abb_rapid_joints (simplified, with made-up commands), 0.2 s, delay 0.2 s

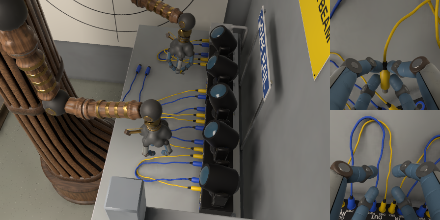R joints 52 0 -43 111 2 -106 -64, 545 -306 159, 8 1 -100, 57 82 6, 43, tips 0 -31 179, 32 0 179, 1 31 179, -31 0 179. L joints 60 35 -91 93 45 -91 -56, 586 199 113, -8 -16 -98, -4 99 -16, 20, tips 0 18 178, 17 -1 178, 1 -22 178, -23 1 178. Torso joints 655. Base. Camera 632 -955 1391, -5 57 -82, 99 12 2
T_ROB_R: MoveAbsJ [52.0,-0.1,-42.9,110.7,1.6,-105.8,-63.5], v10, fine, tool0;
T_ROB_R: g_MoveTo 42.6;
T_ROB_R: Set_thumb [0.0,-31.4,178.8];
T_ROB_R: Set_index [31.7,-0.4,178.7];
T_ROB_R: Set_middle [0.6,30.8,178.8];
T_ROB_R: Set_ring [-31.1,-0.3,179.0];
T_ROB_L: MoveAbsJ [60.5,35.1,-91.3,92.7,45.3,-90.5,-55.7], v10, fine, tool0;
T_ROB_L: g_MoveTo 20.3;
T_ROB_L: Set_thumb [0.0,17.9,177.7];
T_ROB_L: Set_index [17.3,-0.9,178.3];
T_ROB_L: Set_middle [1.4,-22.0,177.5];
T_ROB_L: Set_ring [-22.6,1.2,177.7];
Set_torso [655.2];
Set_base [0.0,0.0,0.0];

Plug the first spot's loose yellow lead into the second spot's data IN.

T_ROB_R: MoveAbsJ [52.0,-0.1,-42.9,110.7,1.6,-105.7,-63.6], v10, fine, tool0;
T_ROB_R: g_MoveTo 42.9;
T_ROB_R: Set_thumb [0.0,-30.9,178.1];
T_ROB_R: Set_index [31.6,0.3,178.3];
T_ROB_R: Set_middle [0.5,31.2,178.9];
T_ROB_R: Set_ring [-30.9,-0.1,178.9];
T_ROB_L: MoveAbsJ [54.2,27.7,-79.2,86.5,42.6,-82.2,-30.0], v300, fine, tool0;
T_ROB_L: g_MoveTo 5.2;
T_ROB_L: Set_thumb [0.0,10.7,173.7];
T_ROB_L: Set_index [4.0,2.6,170.8];
T_ROB_L: Set_middle [-2.5,-10.9,171.5];
T_ROB_L: Set_ring [-10.6,-2.6,171.7];
Set_base [-0.1,0.0,0.0];
